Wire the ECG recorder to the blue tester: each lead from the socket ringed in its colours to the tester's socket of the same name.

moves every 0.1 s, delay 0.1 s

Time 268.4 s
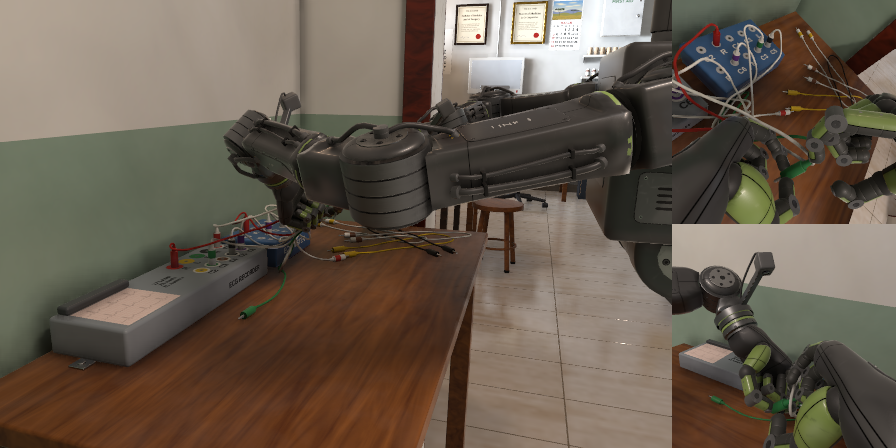C513 R508539485455576453411461523022t517521607i517572608m506543574r490540566l479539560e588508569 L505548485585551514541454421001t518466607i521446609m506455563r490457556l478459551e516519395

hold
hold
hold
hold
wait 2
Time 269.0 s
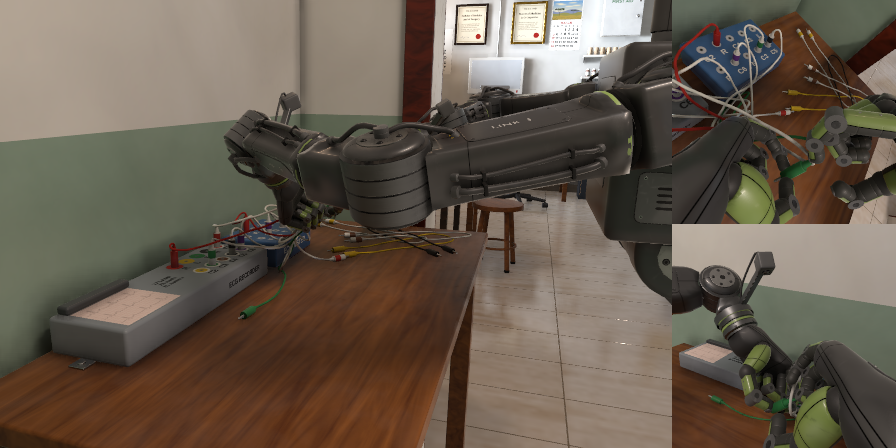C513 R508539485455576453411461523022t517521607i517572608m506543574r490540566l479539560e588508569 L505548485585551514541454421001t518466607i521446609m506455563r490457556l478459551e516519395

hold
hold
R498501500502499498500t500505500i500495500
R495504502504499496500
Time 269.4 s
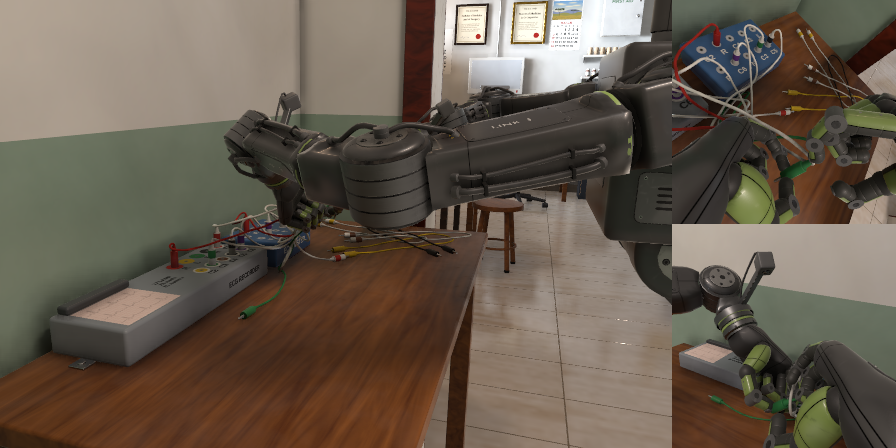C513 R508539485455576453411462523022t517521607i517572608m506543574r490540566l479539560e588508569 L505548485585551514541454421001t518466607i521446609m506455563r490457556l478459551e516519395

R492507503505499494500i501495500
R490509502506498493500t500502500i500497500
R491509500505498495500i500498500
R494508498503499497500t500502500
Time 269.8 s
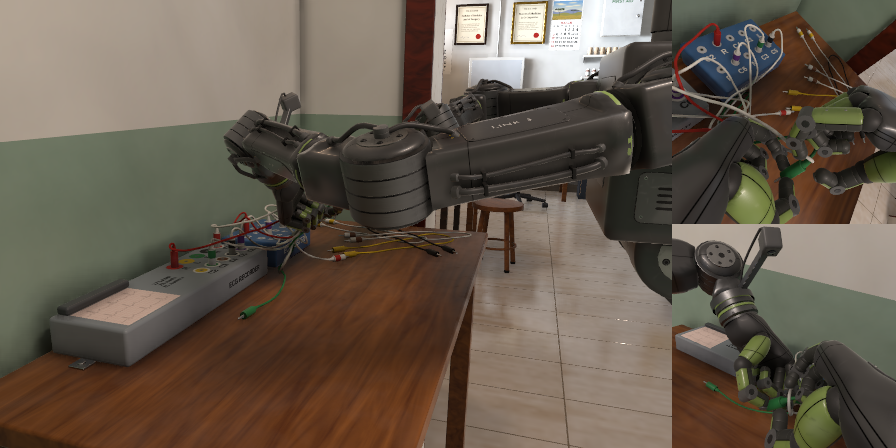C513 R504543486463583458407468518013t517526607i517566608m506543574r490540566l479539560e585505568 L504548485585551514541454422001t518466606i521445609m506455563r490457556l478459551e516519395

R497506496t500500499i500498499
R499505496t501504498i501494498m500500499r500500498l500500498 L502498500
Rt501501500i500501501m500501502r500501500l501500500
Rr500500501
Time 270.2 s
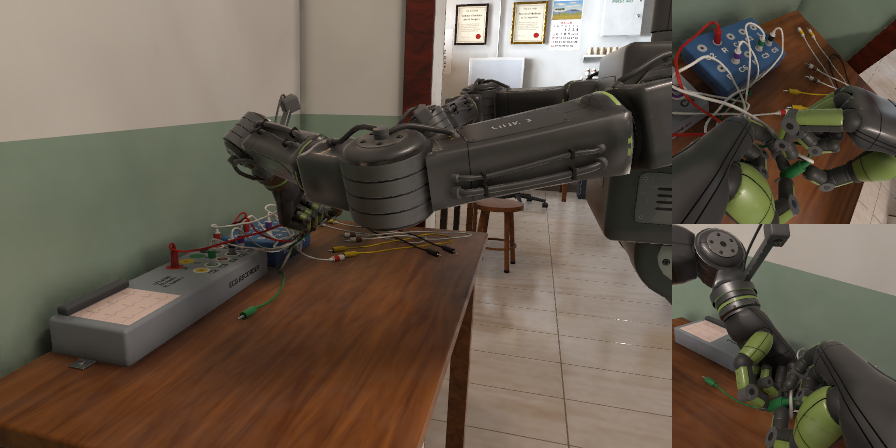C513 R502545486465585460406469517009t517529606i518562606m506543571r490540565l479539559e583504566 L504549484585551514541453422001t518466606i521445609m506455563r490457556l478459551e516519395

Rt500499501i499504502r500500501l500500501
Rm500500504
Ri500502500
Rt500505500i501495500m500500502
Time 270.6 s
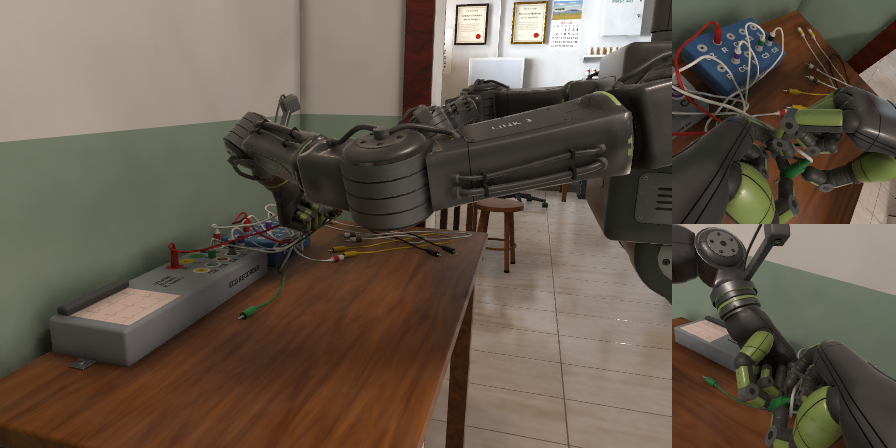C513 R502545486465585460406469517011t518528607i517566609m506543574r490540566l479539560e583505566 L504549484585551514541453422001t518466606i521445609m506455563r490457556l478459551e516519395

hold
Ri501494500m500501500
Rt500497499i501494499
Ri500494499m500500501
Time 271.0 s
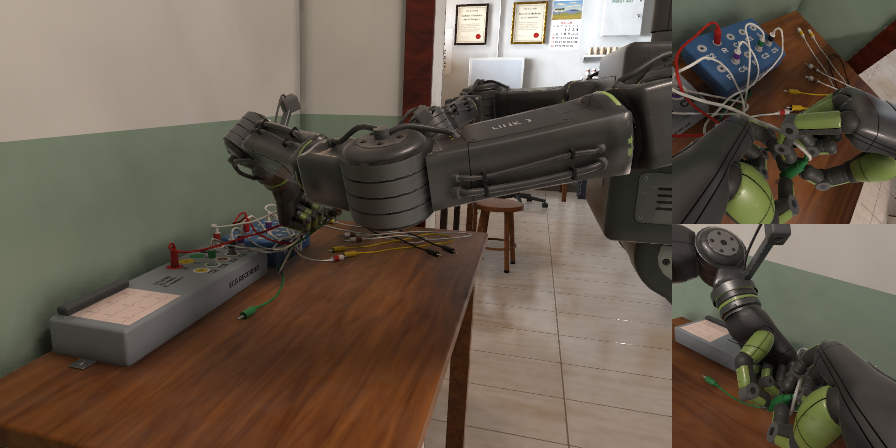C513 R502545485465585460406469517005t518532607i518561608m506544573r490540566l479539560e583505566 L504549484585551514541453422001t517466606i521445609m506455563r490457556l478459551e516519395

Rt500497500i500494500
Ri500495500
Rt500502500i500498499
Rt501510497i502492495m500501499r500500498l500500498
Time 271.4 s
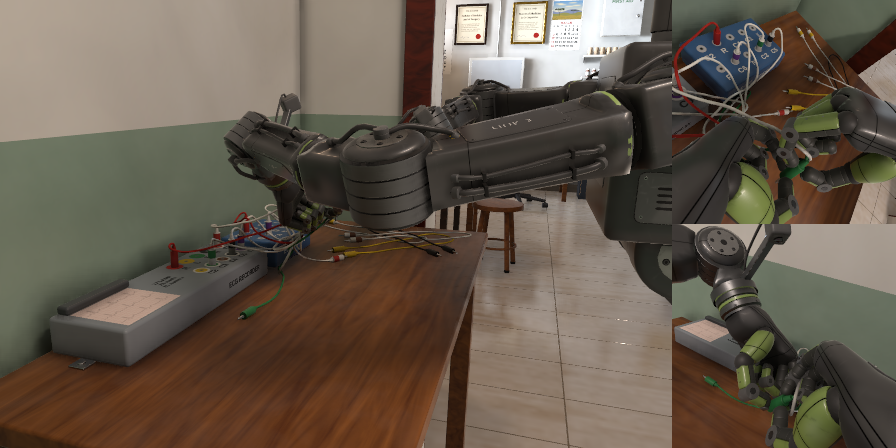C513 R502545485465585460406469517005t518529607i519555609m507543573r490540566l479539560e583505566 L505548485585551514541454421001t517466606i521445610m506455563r490457556l478459551e516519395

Rt501517492i503486490m500500497r500500497l501500497 Lt501491495i500513492
Rt502520489i504482487m500500497r500500497
Rt502520489i503481487m500500497r500500497l501501497
Rt502520488i504481487m500500497r500500497
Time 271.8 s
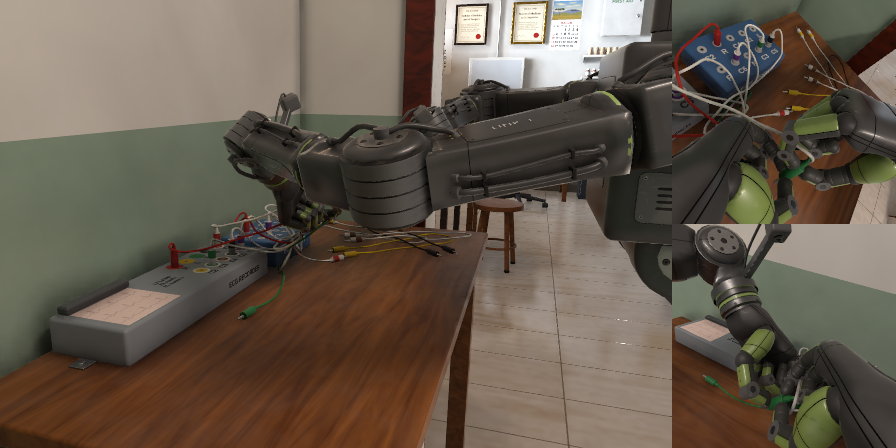C513 R502545485465585460406469517001t518533607i519555608m507543569r490540563l479539557e583505566 L504548485585551514541454421000t516466606i519445609m506455563r490457556l478459551e516519395

Rt502520487i504480486m500500497r500500497l500500498
Rt502521487m500500497r500500497l500500498
hold
R500500499m500501497r500501497l500501498
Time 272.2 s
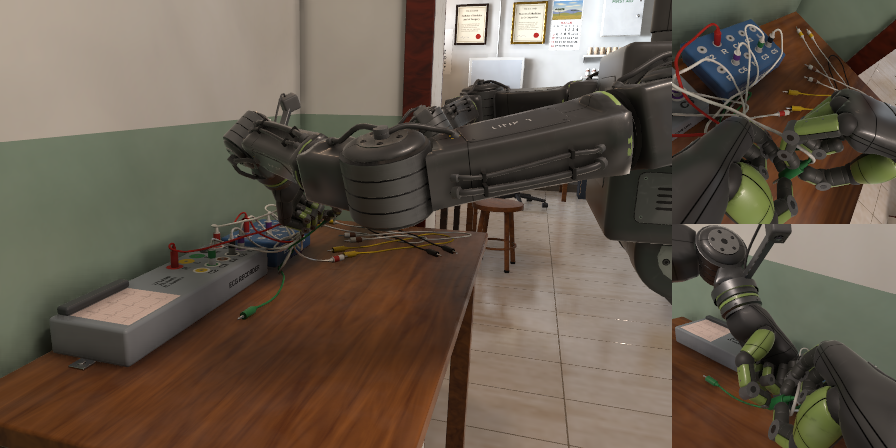C513 R502545485465584459406469517001t518533607i519555609m507544565r490540560l479540554e583505566 L504548485585551514541454421000t516466606i519445609m506455563r490457556l478459551e516519395

hold
hold
Ri505479485r499501499l500501498 L501499499
hold
hold
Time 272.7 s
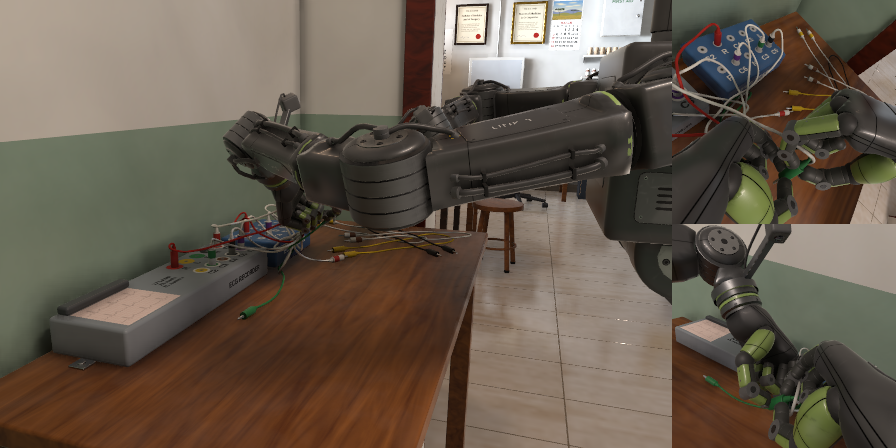C513 R502545485465584459406469517002t517533607i519555609m507545563r490541557l478541552e583505566 L504548485585551514541454421000t516466606i519445609m506455563r490457556l478459551e516519395

R501500499r500501499
hold
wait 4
Lt502493497i502510494m500500501r500501501l500500501
Lt501499499i500501496m500501505r500502504l501501503
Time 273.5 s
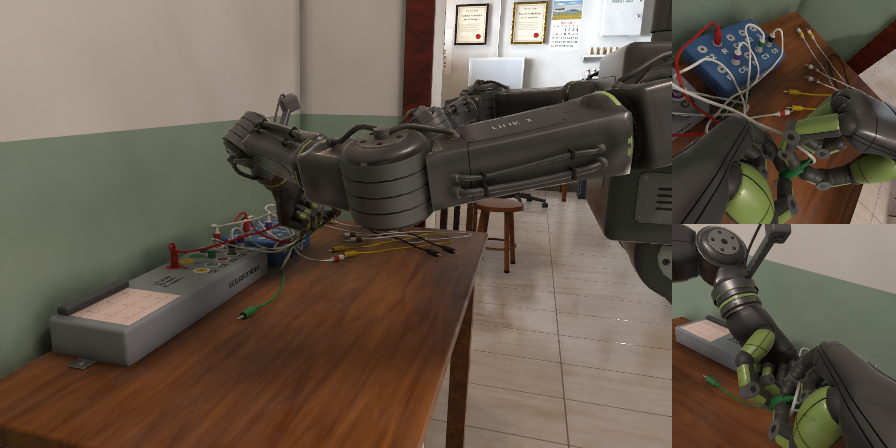C513 R502546485465584459406469517002t518533607i519555609m507545563r490542556l478542551e583505566 L504548484585551514541454421001t516466606i519445609m506455563r490457556l478459551e516519395

Lt501505501i499491498m500499508r500502508l501502507
Lt501506500i498489499m500501509r500502508
Lt501507500i499489500
L500500499i499492500m500501504r500500502l500500502
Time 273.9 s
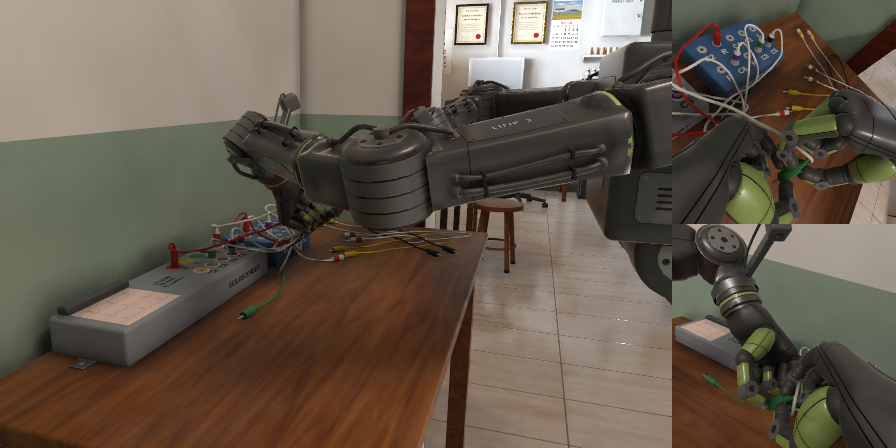C513 R502546485465585459406469517002t517533608i519555609m507545563r490542556l478542551e582505566 L504548485585551514541454421008t517470607i518438607m506455570r490459563l479461557e516519395

Lt500501500i499494500r500500501
Lr500500501l500500501
hold
Li500499500
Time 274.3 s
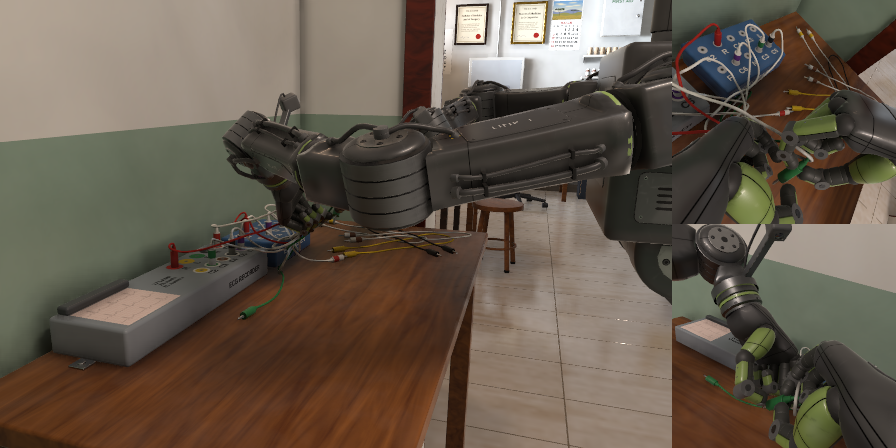C513 R502546485465584459406469517002t517533608i519555609m507545563r490542556l478542551e582505566 L504548484585551514541454421014t517473607i517431607m506457574r490460566l479461559e516519395

L500498500i500500501
L499497499i500501500
L494495497
L488493493500500501500i500501500
R498497502502500500500 L487489487498499506500
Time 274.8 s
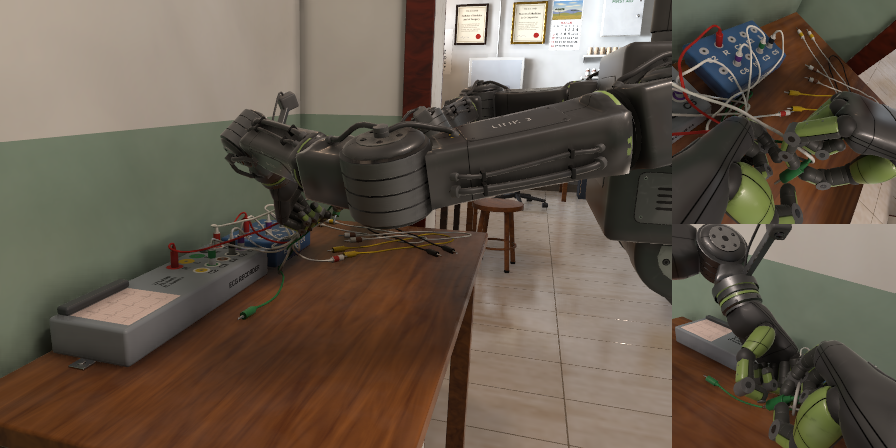C513 R502546485465584459406469517002t517533608i519555609m507545563r490542556l478542551e582505566 L503547484585551514541454421014t517473607i517432607m506457574r490460566l479461559e516518395

R493495506505498499500 L489486480497497511500i500501501
R484491513510496496500 L497484473495496517500i500501500
R474487521515494494500 L507483467493495523500i500501500
R466484528520492492500 L513482464492494527500
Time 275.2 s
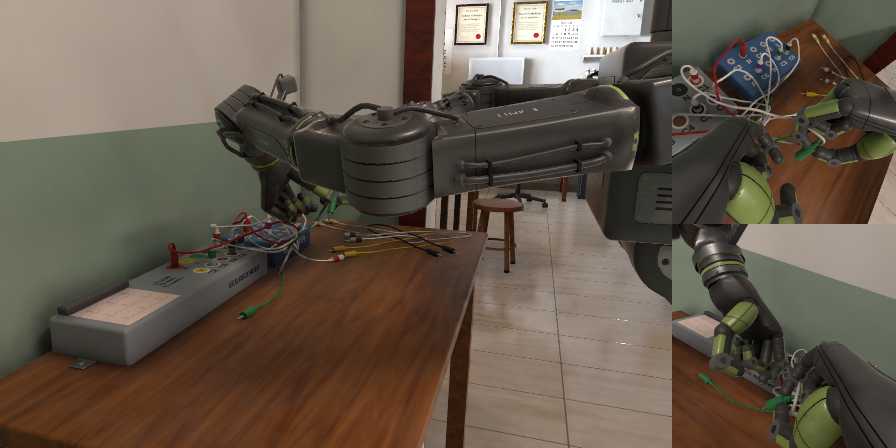C513 R499544488468588465405471512002t517533608i519555609m507545563r490542556l478542551e581500565 L498543476575564515551457425013t517473607i517432608m506457574r490460566l479461559e515513387

R461485532522490491500e483457478 L516482463491494529500
R459490533521490492500e480469474 L518483463491494529500
R460498534520491493500 L519484463491494529500
R465508532517493494500 L518486466491494527500
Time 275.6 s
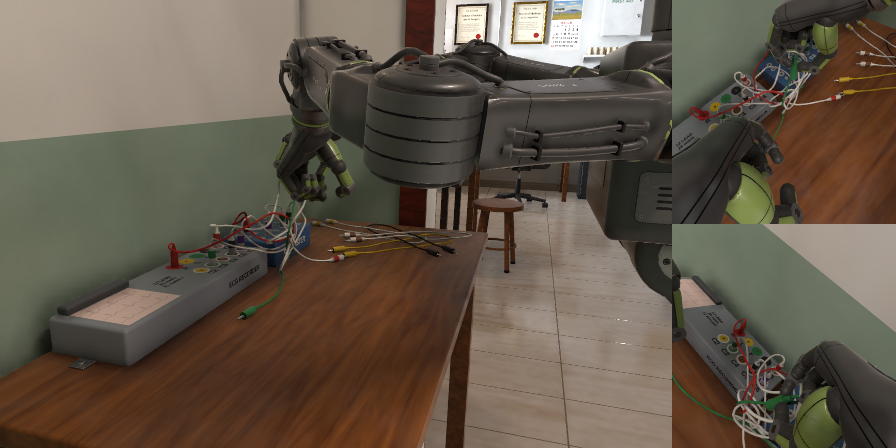C513 R482539502483598490402482491001t517533608i519555609m507545563r490542556l478542551e575484557 L503537460541591511572475436013t517473607i517433608m506457574r490460566l479461559e520503366

R469515528514494495500 L516487471492495524500
R475518523511496497500 L513490478494496518500e509489486
R483517516507497498500 L509493486496498512500e506491492
R491514510504498499500 L505496493497499506500
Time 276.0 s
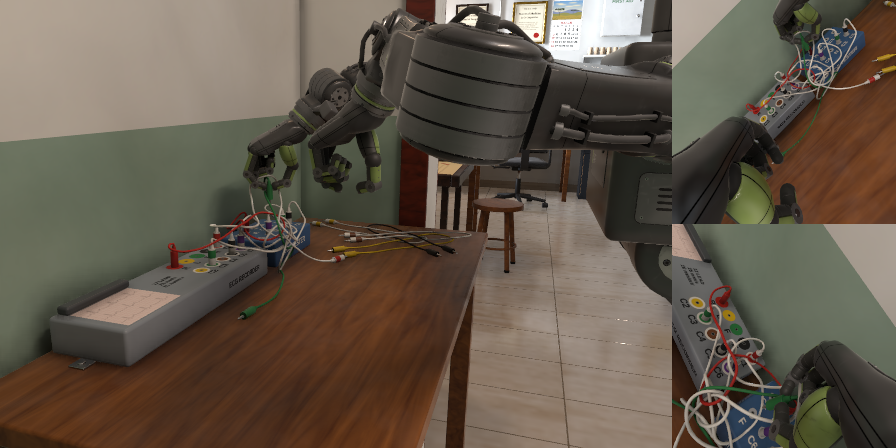C513 R469545515491599510402493480001t517533608i519555609m507545563r490542556l478542551e566487548 L508533447505600502583497444013t517473607i517433608m506457574r490460566l479461559e526497355

R497510504 L503498497
R500503502501500501500
R501501501
hold
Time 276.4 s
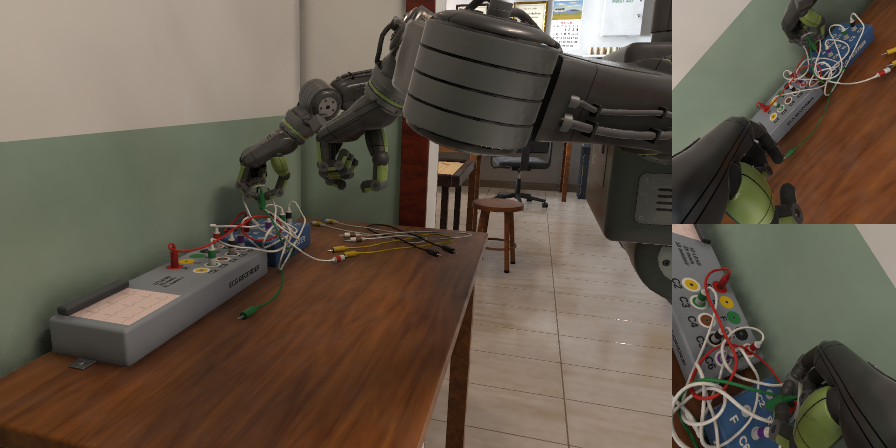C513 R466550517492599513403495477001t517533608i519555609m507545563r490542556l478542551e563490546 L508532445500600500583500445013t517473607i517433608m506457574r490460566l479461559e527495354

hold
hold
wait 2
R502499501 L502499501
hold
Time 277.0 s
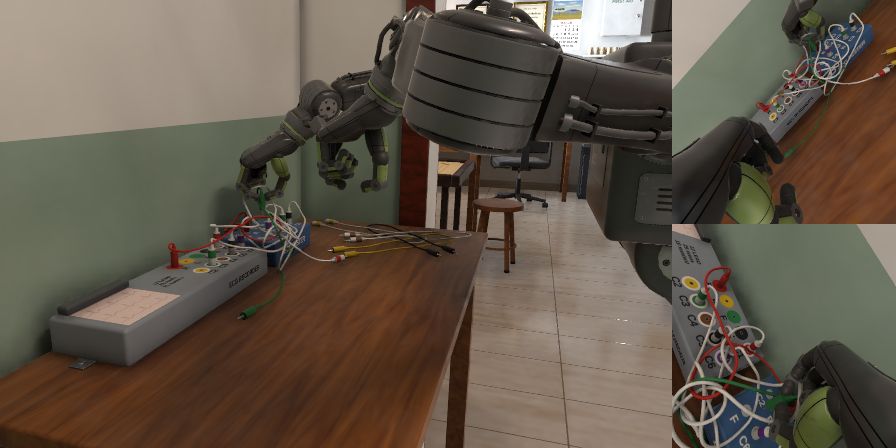C513 R466550517491599513403495478001t517533608i519555609m507545563r490542556l478542551e563491546 L508532445500600500583500445013t517473607i517433608m506457574r490460566l479461559e527495355

hold
hold
R501501501500500502500
R500503502500500504500
R500508502499500504500 L501499501
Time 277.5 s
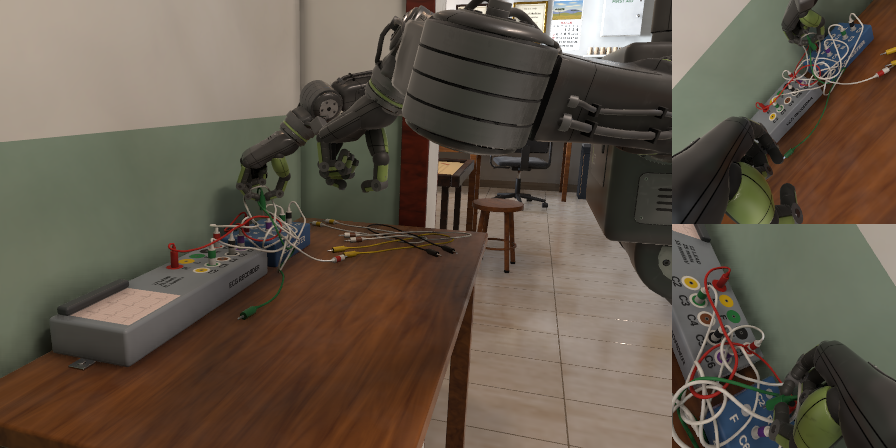C513 R466550518490599513403494478001t517533608i519555609m507545563r490542556l478542551e564491546 L508532445500600500583500445013t517473607i517433608m506457574r490460566l479461559e527495355

R500513501499500504500
R500515501e499507500
R500514501e499504498
R501510500
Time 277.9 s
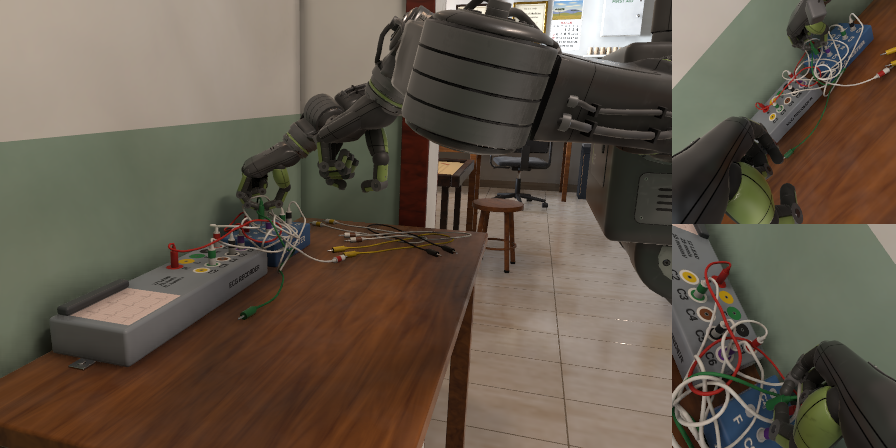C513 R465555518485598513403489478001t517533608i519555609m507545563r490542556l478542551e564493547 L508532445500600500583500445013t517473607i517433608m506457574r490460566l479461559e527495355

R501507500
R501503500
hold
hold
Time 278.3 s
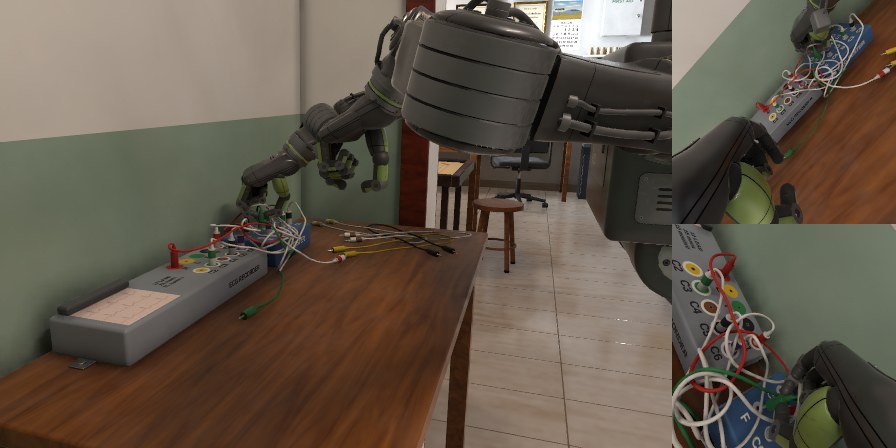C513 R465559518485598513403488478001t517533608i519555609m507545563r490542556l478542551e564494547 L508532445500600500583500445013t517473607i517433608m506457574r490460566l479461559e527495355

hold
hold
R499499501
R496499503
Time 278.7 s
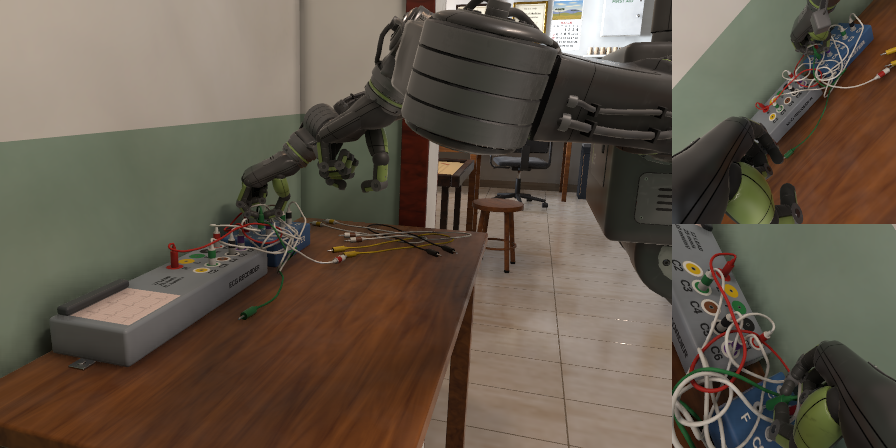C513 R465559518485598513403488478001t517533608i519555609m507545563r490542556l478542551e564494547 L508532445500600500583500445013t517473607i517433608m506457574r490460566l479461559e527495355

R495500503501500501500
R496501502
R499502501
R501502500
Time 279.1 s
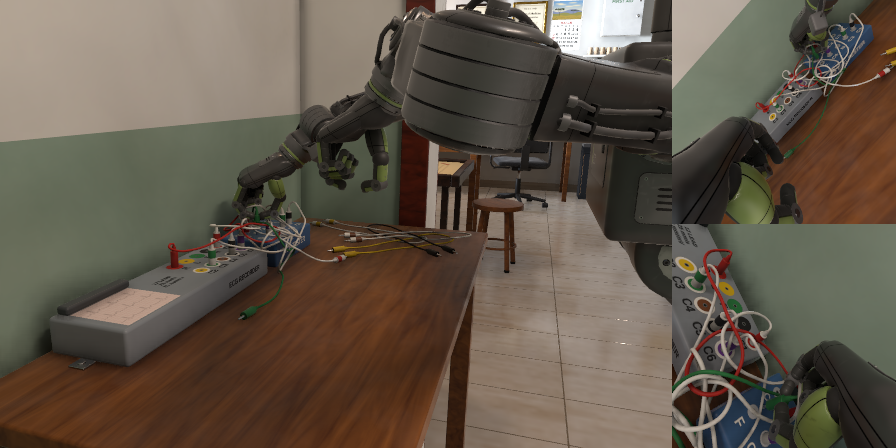C513 R463560519485598513403488478001t517533608i519555609m507545563r490542556l478542551e563496545 L508532445500600500583500445013t517473607i517433608m506457574r490460566l479461559e527495355

R505501498
R509501496
R511499495
R512499495
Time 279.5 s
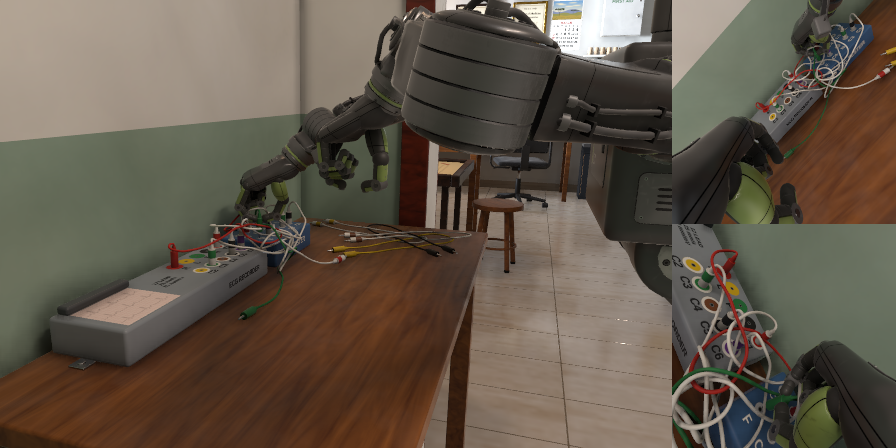C513 R465561518484598513403488478001t517533608i519555609m507545563r490542556l478542551e563496546 L508532445500600500583500445013t517473607i517433608m506457574r490460566l479461559e527495355

R513499494
R513499494
R513499494
R512499494
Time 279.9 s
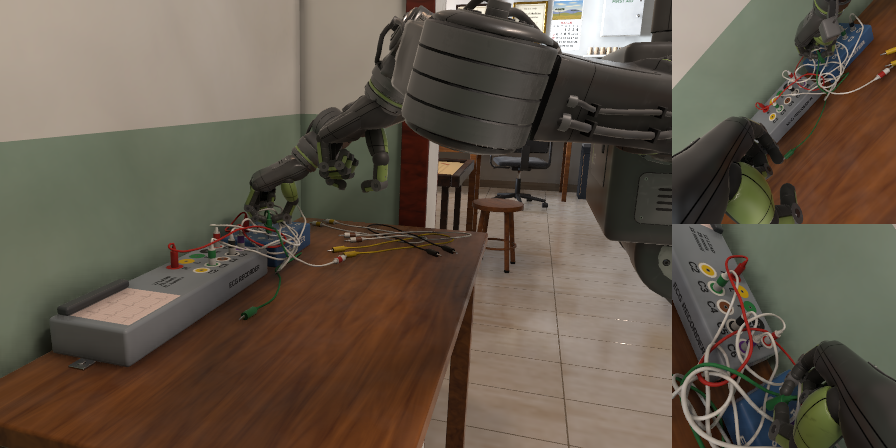C513 R470561516484598513403488478001t517533608i519555609m507545563r490542556l478542551e565494549 L508532445500600500583500445013t517473607i517433608m506457574r490460566l479461559e527495355

R511499495e503496503
R509498496e502496502
R504496499e501495500
R498494501
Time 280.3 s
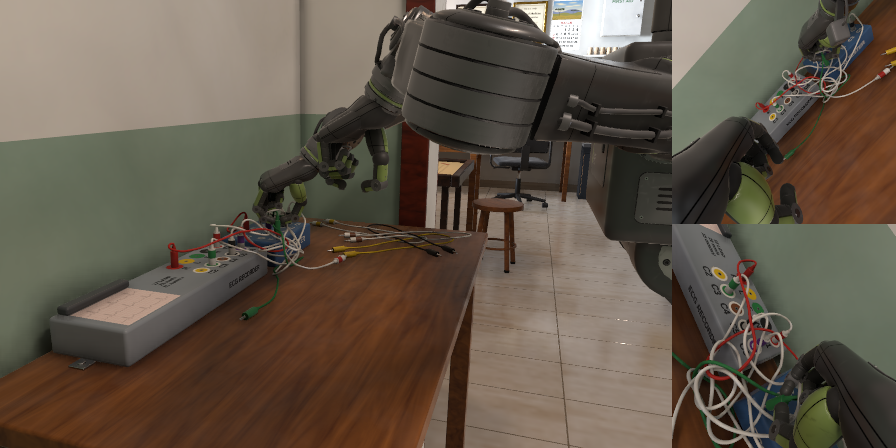C513 R473560514484598513403488478001t517533608i519555609m507545563r490542556l478542551e567492551 L508532445500600500583500445013t517473607i517433608m506457574r490460566l479461559e527495355

R493494504
R489495506
R488496508
R488497508
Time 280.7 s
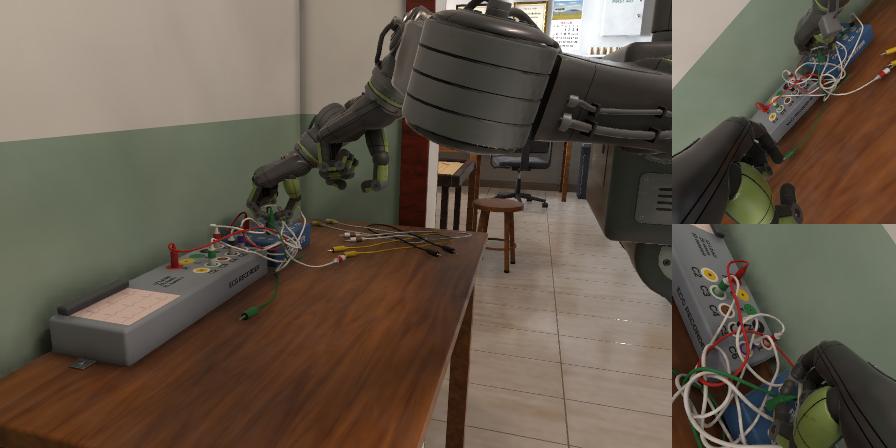C513 R470558516485598513403488478001t517533608i519555609m507545563r490542556l478542551e566492549 L508532445500600500583500445013t517473607i517433608m506457574r490460566l479461559e527495355

R490497507
R493497505
R496498503
hold
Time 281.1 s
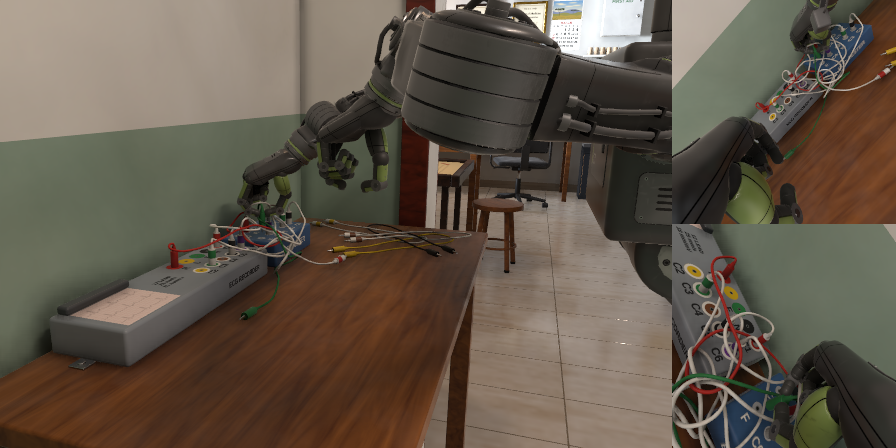C513 R465558518485598513403488478001t517533608i519555609m507545563r490542556l478542551e564493547 L508532445500600500583500445013t517473607i517433608m506457574r490460566l479461559e527495355

R501499500
hold
hold
R501500500
R501502501499500500500
